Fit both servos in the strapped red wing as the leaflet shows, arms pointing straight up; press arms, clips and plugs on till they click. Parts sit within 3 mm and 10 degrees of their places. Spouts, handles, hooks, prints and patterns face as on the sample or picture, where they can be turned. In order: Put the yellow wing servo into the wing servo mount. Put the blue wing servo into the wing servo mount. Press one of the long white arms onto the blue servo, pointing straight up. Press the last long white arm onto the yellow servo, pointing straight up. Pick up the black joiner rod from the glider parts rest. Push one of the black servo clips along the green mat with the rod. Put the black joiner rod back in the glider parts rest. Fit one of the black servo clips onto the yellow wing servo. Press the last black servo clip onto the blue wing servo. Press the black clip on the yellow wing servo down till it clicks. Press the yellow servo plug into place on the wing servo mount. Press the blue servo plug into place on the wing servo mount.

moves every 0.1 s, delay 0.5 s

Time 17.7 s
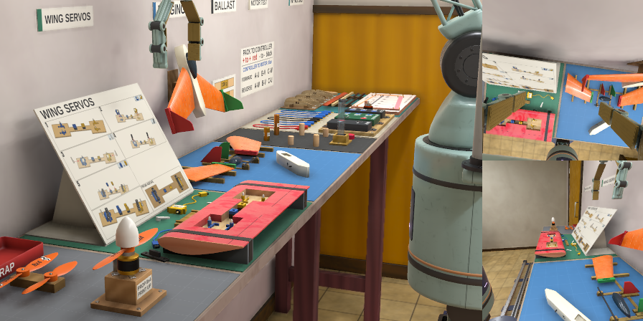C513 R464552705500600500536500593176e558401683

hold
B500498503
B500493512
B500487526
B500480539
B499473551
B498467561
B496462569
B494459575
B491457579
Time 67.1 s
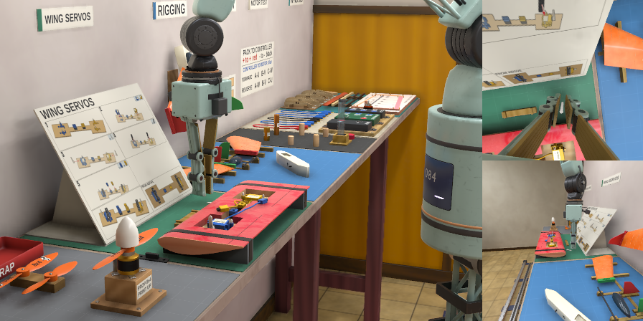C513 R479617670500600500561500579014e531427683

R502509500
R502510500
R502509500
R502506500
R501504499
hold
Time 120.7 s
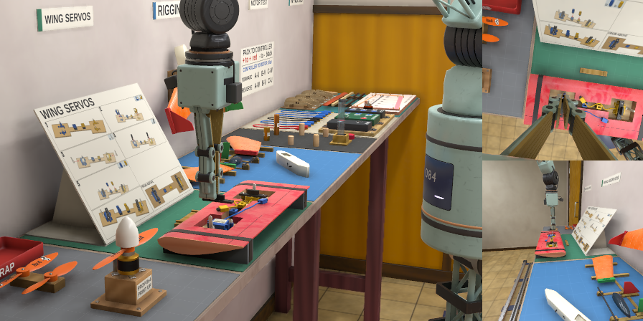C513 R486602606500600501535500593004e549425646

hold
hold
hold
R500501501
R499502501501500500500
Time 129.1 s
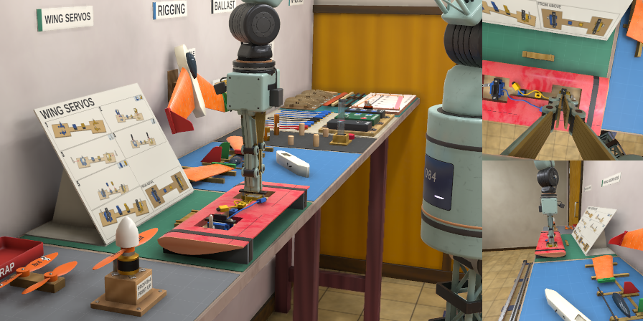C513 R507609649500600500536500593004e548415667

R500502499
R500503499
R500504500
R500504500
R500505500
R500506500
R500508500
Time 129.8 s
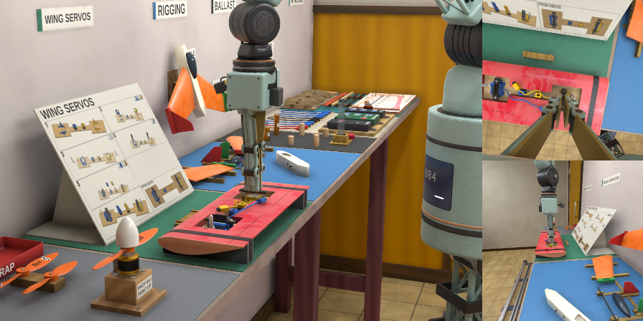C513 R507609649500600500536500593004e549415667

R500508500
R500510499
R500512499
R500513499
hold
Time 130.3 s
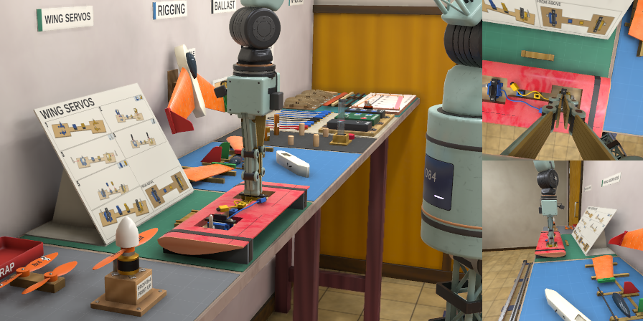C513 R507611649500600500536500593004e547417667

hold
R500510499
R500507499
R500503499
R500500499501500500510
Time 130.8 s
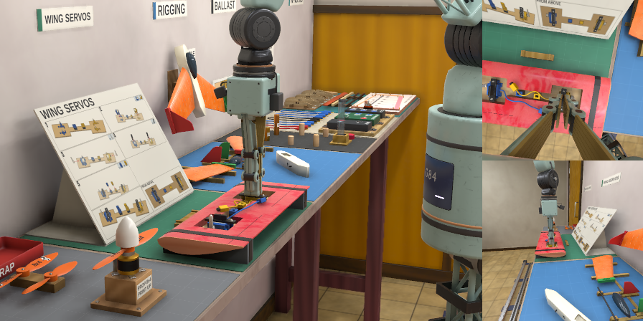C513 R507611650500600500536500593004e546417666

R500500499500499500506
hold
hold
R501500500500500500500
hold
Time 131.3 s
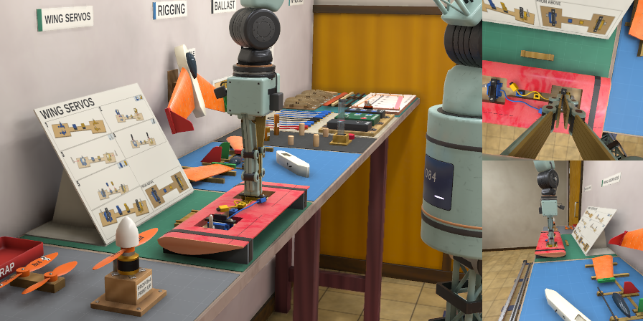C513 R507611649500600500536500593004e547417667

hold
hold
R500499501
R500497500
R500494500
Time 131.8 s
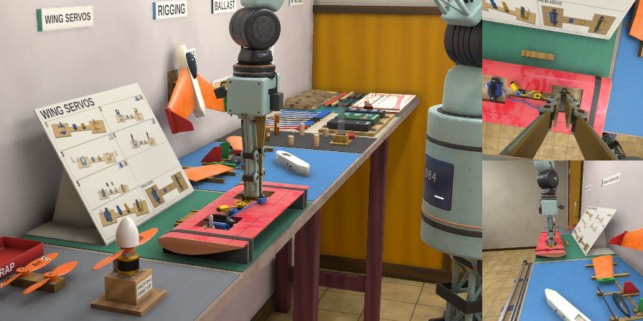C513 R508611649500600500535500594012e547417666

R500492500
R500490500
R499488500
R499487500500497500500
R500487500500492499500
R500486500500484499500
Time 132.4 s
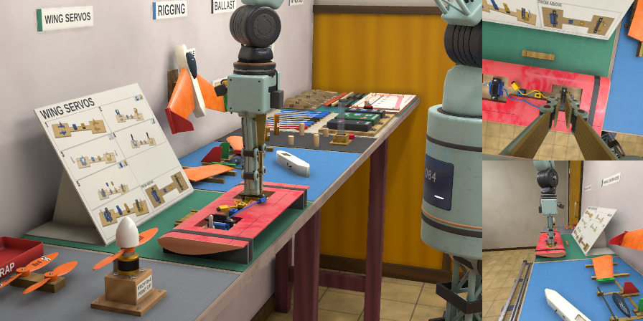C513 R508610649500600500535500594012e548416667

R500485500500477500500
R500484500500469500500
R500485500500465500500
R499486499500467500500
R500488500500472500500
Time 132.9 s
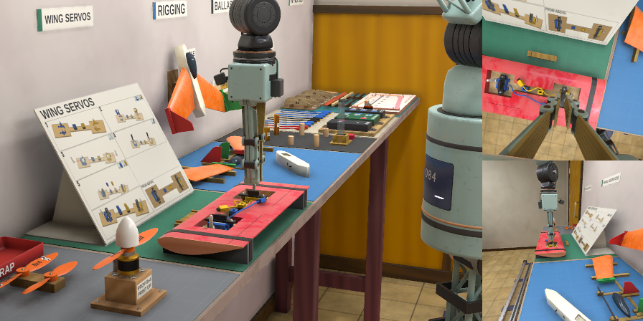C513 R508603649500600500528500596012e552412669

R500491500500480500500
R500494500500488500500
R500497500500495499500
R500500500501498499500
hold
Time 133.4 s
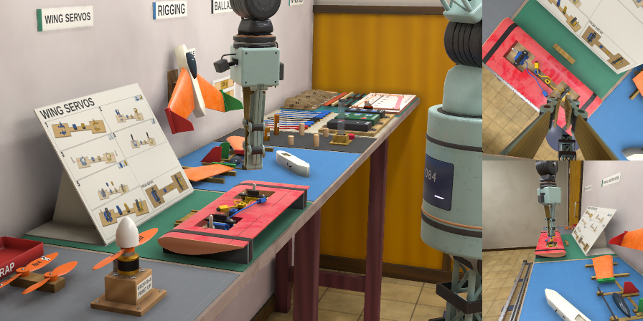C513 R507596649500600500474500597012e558407671

hold
hold
B495494500
B486483500
R501499501 B476470500
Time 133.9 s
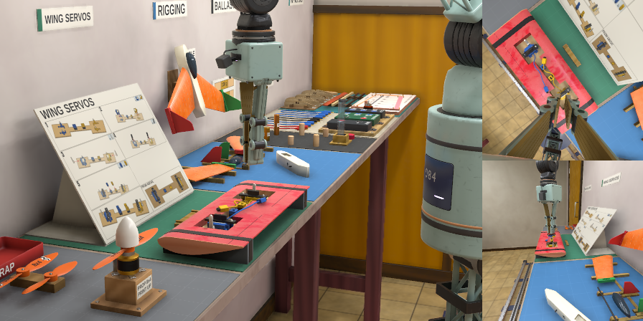C513 R507594649500600500459500591012e559406672

R501499501499500501500 B468461500
B463455500
B461453501
B463455501
R500500500 B469461500
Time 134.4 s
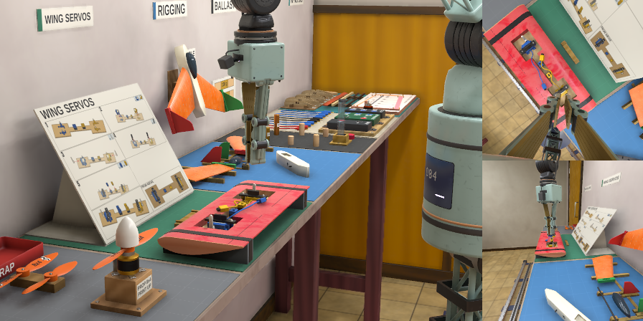C513 R509594654501600501459499591012e560406675

B477471500
B486484500
hold
hold
hold
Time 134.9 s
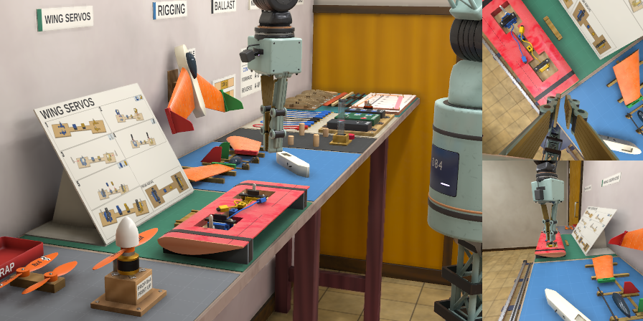C513 R520593681500600500459500591012e571406701

hold
hold
hold
hold
R498500496502500501500
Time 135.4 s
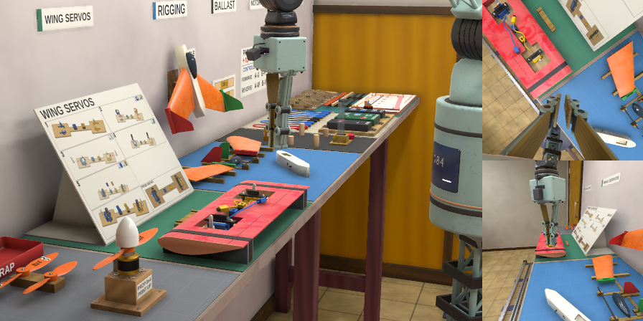C513 R523594688500600500459500591012e575406711

R496501490504500501500
R492502478507499503500
R488503468510499505506
R485503457512498509500
R481504449512498512512
R478505444508497515500
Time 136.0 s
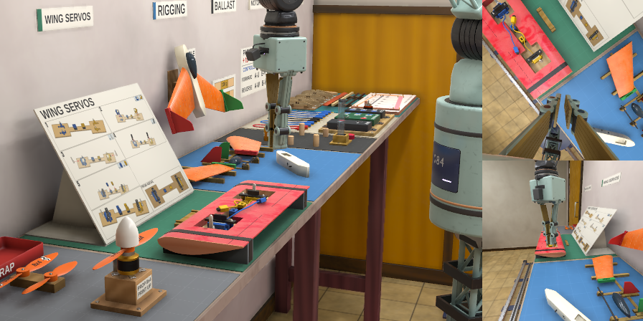C513 R522593687499600502459498591012e575406710

R478505443504497517500
R480504449499496518500
R483503455495496517500
R486503463493496515500
R489503470492496513500
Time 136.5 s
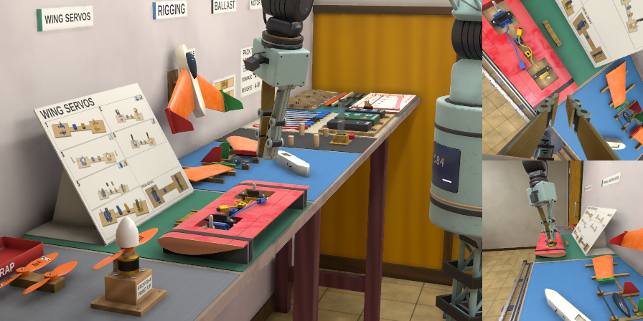C513 R515595668487597519458477588024e577412691

R491502475492496512500
R492502479491496510500
R493502481492496509500
R494502483492497509500
R494501483492497509500
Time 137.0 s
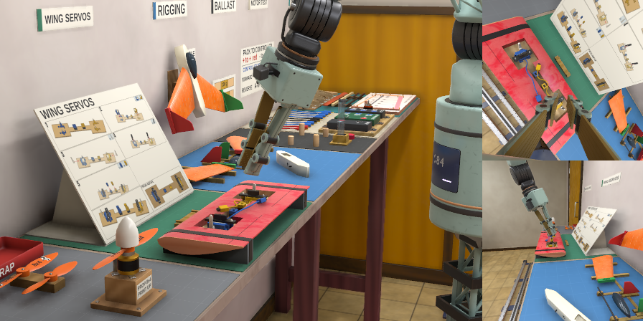C513 R506597645462591516461469587024e581418674

R495502484492497508500
R494504486492497509500
R494505486491496509500
R494506484490496510500
R494507484489496510500
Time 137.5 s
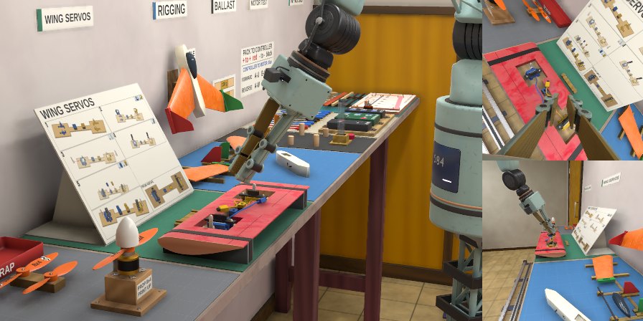C513 R502598635446584502461473588024e583420669

R495510484489496511500
R496510489490496509500
R498508493493497507500
R499504498496498504500
hold
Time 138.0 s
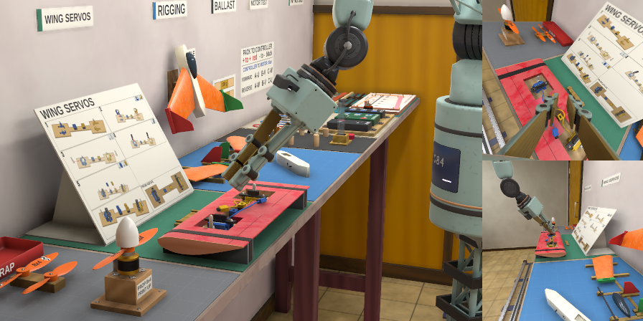C513 R499600627434574487460480589024e581425665

hold
R500500500
hold
hold
R499502500
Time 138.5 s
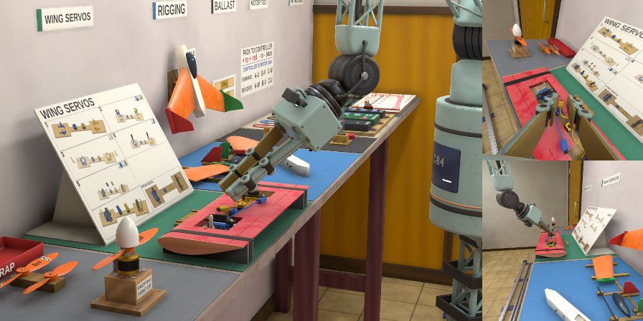C513 R497604622427564475458486590024e575434659

R499504500501500501500
R498508499502501501500
R498510498502501501500
R497511498502501501500
R498510499
R499507499
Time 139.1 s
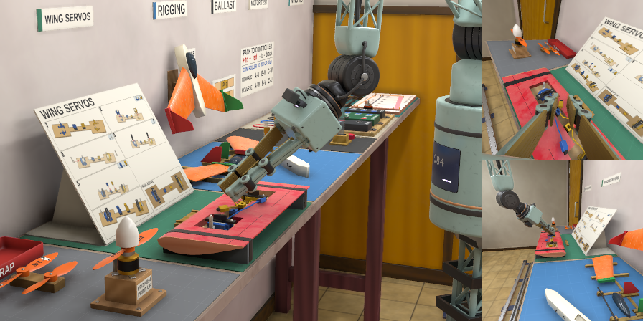C513 R497605622427564475458486589024e574435659

R499505500
hold
hold
R500500500500500500484
hold
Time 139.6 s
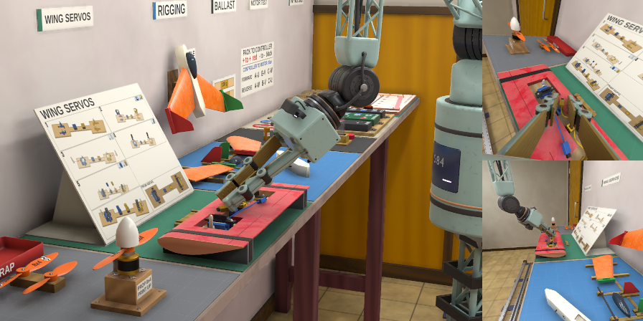C513 R496609622426563478459483589024e573439655

hold
hold
hold
hold
R500500500500500500490
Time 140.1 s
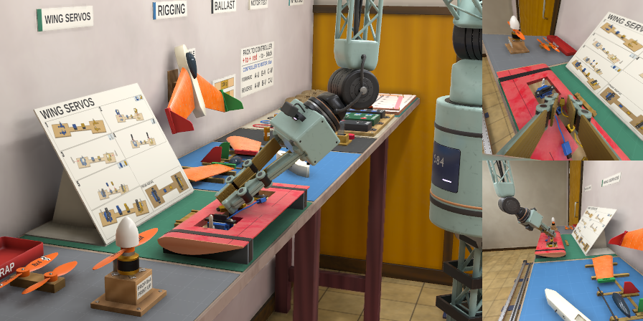C513 R496610622426563478459483590019e572441655

hold
hold
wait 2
R500499501502498501500
R501497501505496501500
R501495502511493501500
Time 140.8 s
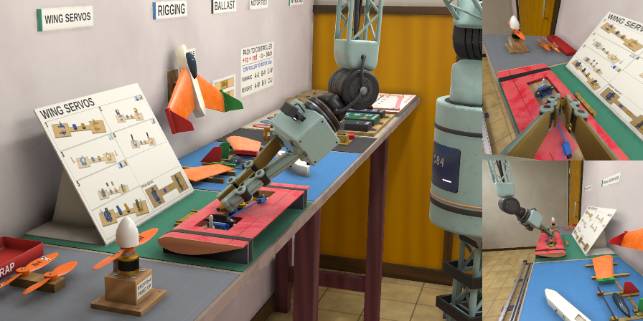C513 R496610622426563478459483590011e572441655

R501495503517490501500
R501494503522487501500
R502494503525484501500
R503494504526482501500
R503497505526482500500
R503498505525482500500
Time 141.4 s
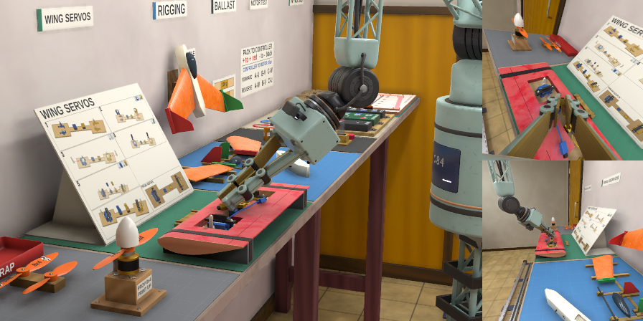C513 R496609622426564478454476585011e573439655

R504497504525482499500
R504498505524482499500
R504499505524482499500
R503500505523482498500
R503499505522482498500
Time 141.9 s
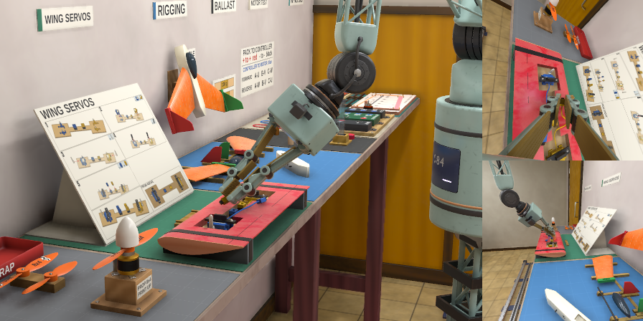C513 R497607624430570486435445552011e577434658

R504499505522482497500
R504499505521482497500
R504500504521483497500
R503500504521482496500
R504500504521482496500
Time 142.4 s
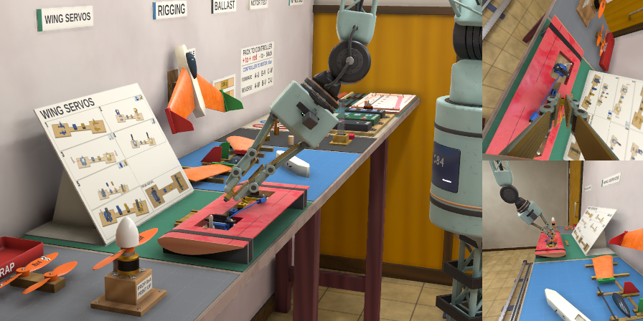C513 R499606626434575495425434502011e580431659

R504500505520482495500
R503500505519481495500
R503501505520481494500
R504502505520480494500
R504503504519481494500
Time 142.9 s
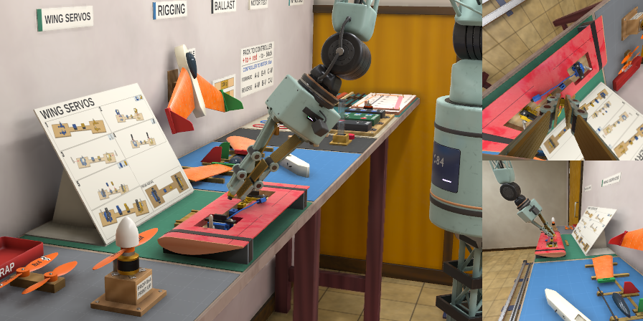C513 R501606629439579504428447455011e582430659

R502503504517483494500
R502503503514486495500
R501503502510490496500
R501502500505494498500
R500501500
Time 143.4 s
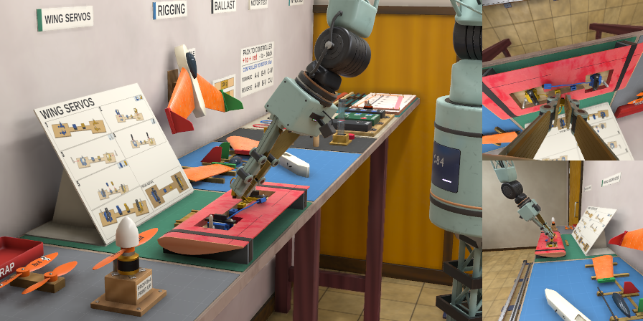C513 R503606631444582512446476419011e582430658

hold
R500500501500500500500
hold
hold
R502500499
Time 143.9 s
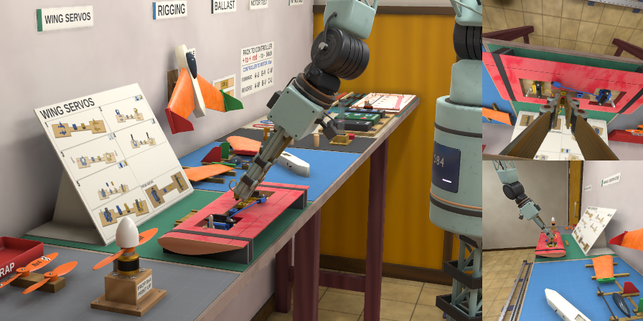C513 R504608632447583518465498406011e582431656

R503501498501500501500
R505502498
R506503498
R505502498
R502502498
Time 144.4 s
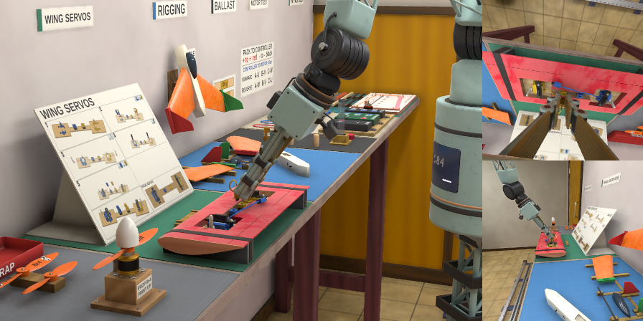C513 R504608633447583518465498406011e582431656

R500503500
R500503500
R500503500
R500505500
R499506500
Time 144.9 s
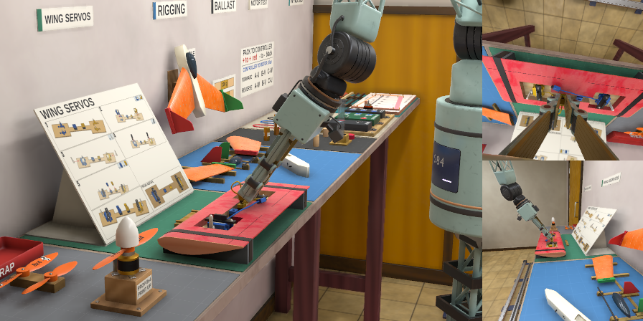C513 R506608631447582519466499406011e583432654

R499508501
R499510501
R498511501
R498512501
R498511501
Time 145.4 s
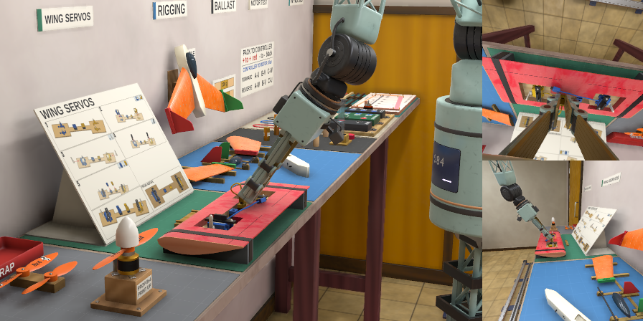C513 R506609631446582519465499406011e583433654

R498512501
hold
hold
R498509501
R499506501
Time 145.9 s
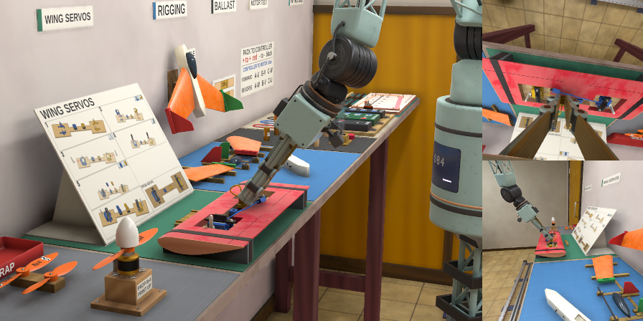C513 R506610631446582519465499406011e583434653

R499503501499500498500
R500500501499500499510
R500500501499500500507
hold
hold
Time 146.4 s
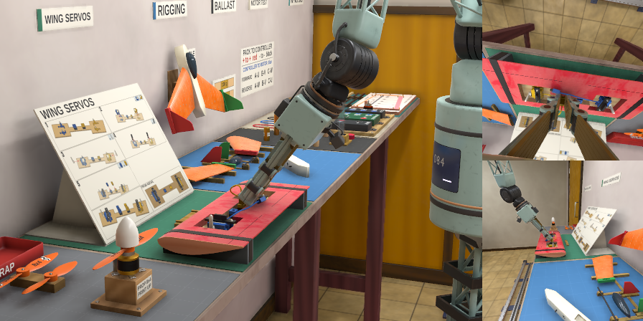C513 R506610631445582519466499406011e583434652

hold
hold
hold
hold
R500499499
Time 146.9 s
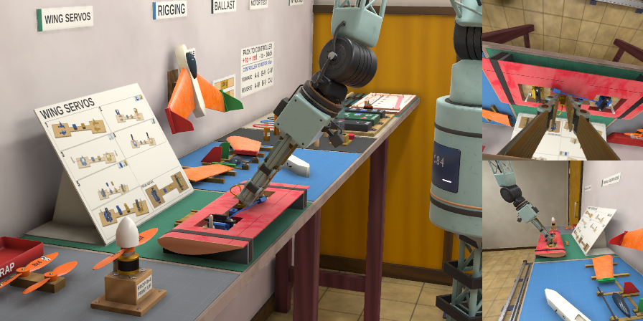C513 R506610632446582518466498406019e583434653

hold
R500500499
hold
hold
hold
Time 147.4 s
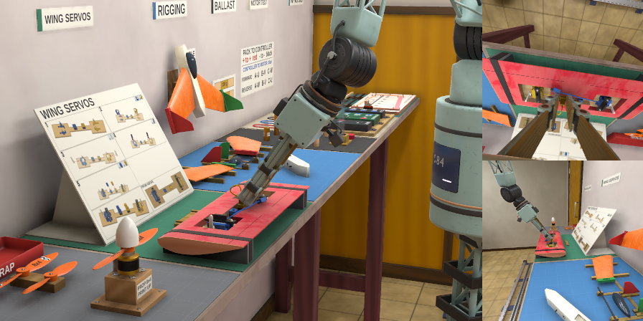C513 R506610632446582518466499406019e583433653

hold
R502500499
R504499499
R507499497
R509499497
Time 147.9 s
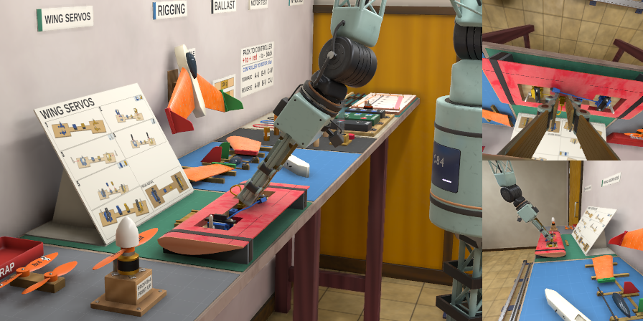C513 R506610631446582518466499406019e583433653

R510499496
R510498497
R508497497500500499500
R506495498
R504493499499503498500
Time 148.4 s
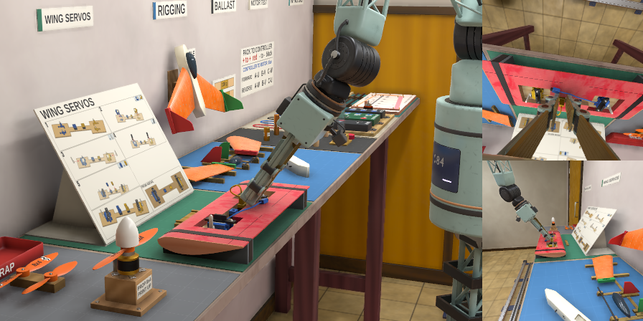C513 R508610630446582518466498406019e584433653

R504492499498507496500
R502493499496513493500
R500494500495517491500
R499496500495521490500
R499497500496523490500
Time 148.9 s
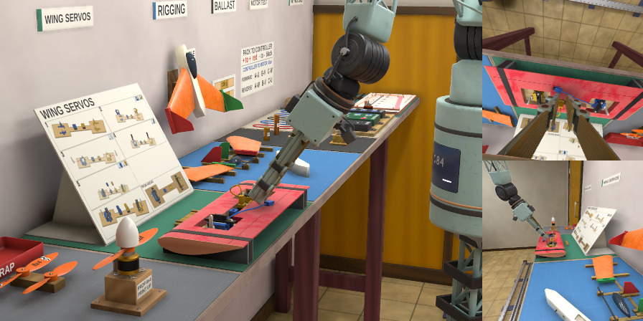C513 R512608629446582518466499406019e587431652

R499498500497525490500
R499498501498528489500
R498498501499531489500
R497500501501532489500
R498500501504532489500
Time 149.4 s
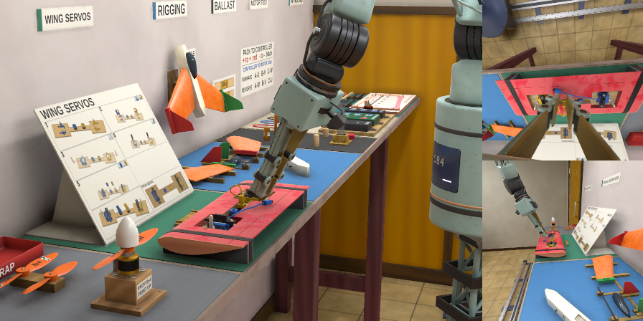C513 R513605629463589525441498419019e585429656

R498500501506532490500
R497500501509532491500
R496500502511532491500
R496501502514531492500
R496501503516530492500
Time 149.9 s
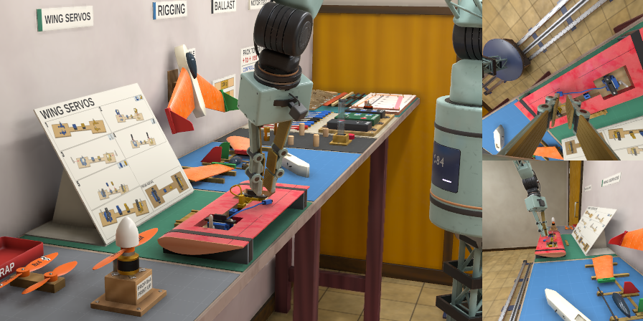C513 R512604629495594534409510459019e574437658

R497501503518528493500
R497501503520527494500
R497502503521525494500
R497502503520521494500
R497502504517516495500
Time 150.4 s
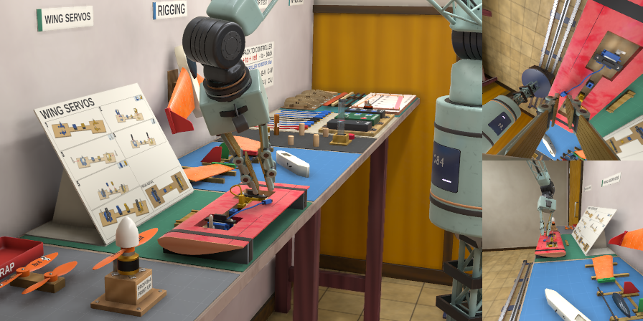C513 R511603629530585543405526516019e557457655

R499502503513510497500
R499502503508506498500
hold
hold
hold
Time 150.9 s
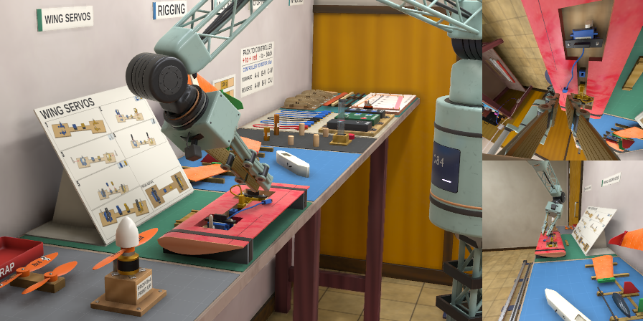C513 R509603629557567548424522561019e542486653

hold
R501502500501500502504
R502504500502501504500
R504506500503501507500
R505509501503501508500
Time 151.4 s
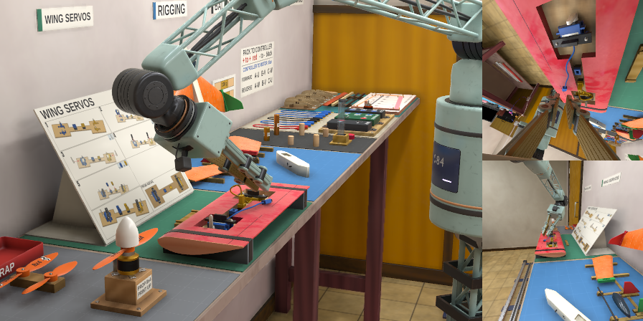C513 R509603630562561549429518568019e538497653

R506510500503501507500
R504510500502501505500
R503509500500502502500
R502507499499502499500
R502504497498504497500
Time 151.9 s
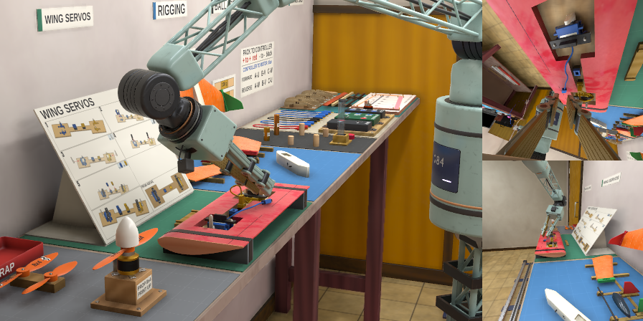C513 R510605630559563550429511570023e540495652

R504502495498505496500
R503500497498505496500
R502501498498504496500
hold
hold
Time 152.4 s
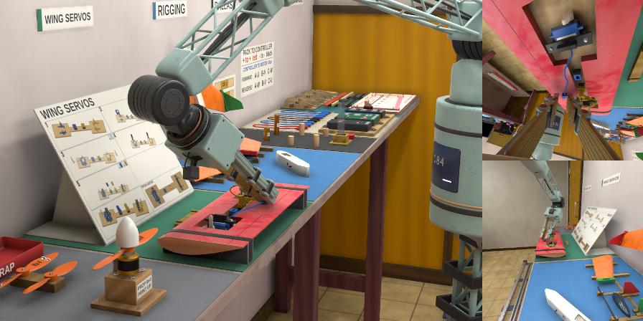C513 R512610630558564550431507572023e541493651

R500500499
hold
hold
R500500500502499501500
R501501499503497501500
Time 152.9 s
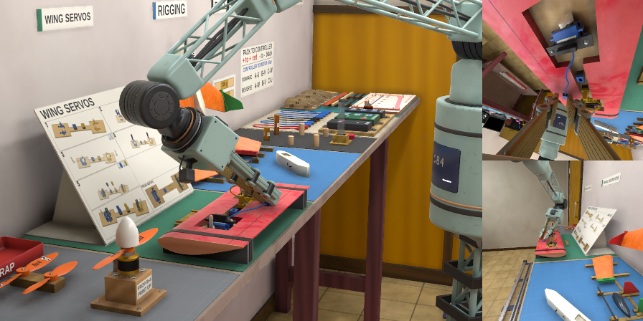C513 R513610629564562544436512576023e538496653

R501501498504496502500
R501501499505495502500
R501501500505495502500
R501502499504496501500
hold
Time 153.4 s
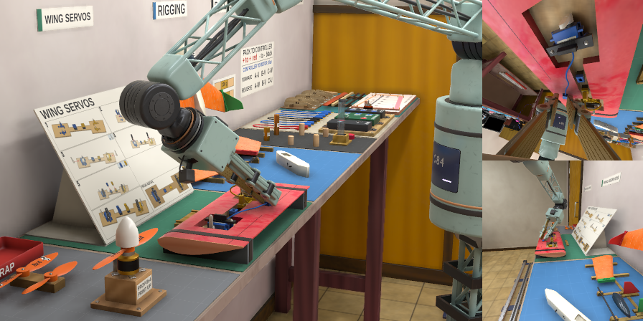C513 R513610628564562546435511576023e538497653

R500500500501499500500
hold
R500500500500500500485
hold
hold
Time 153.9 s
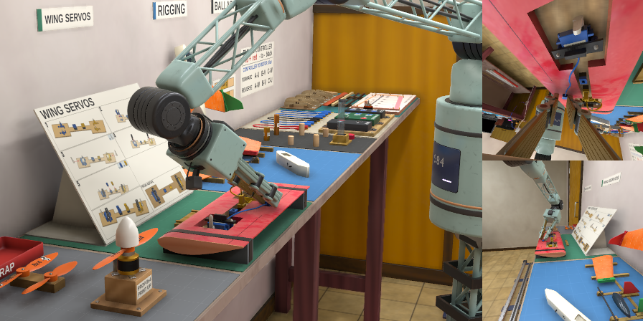C513 R513611628558560554430504571023e542500648

hold
hold
hold
hold
hold
